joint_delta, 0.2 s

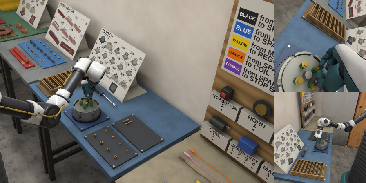R joints 39 19 72 40 -91 -48, 573 -315 954, -6 -7 -100, 68 72 -9, 2, tips 17 34 106, 18 60 108, 6 43 74, -10 40 66, -21 39 60. Torso joints 432. Base. Camera -544 -845 1852, 80 20 -57, 28 -96 7

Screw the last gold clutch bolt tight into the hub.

R597495339546422238499t500498500i500498500m500500500r500500499l500500500 B500500500
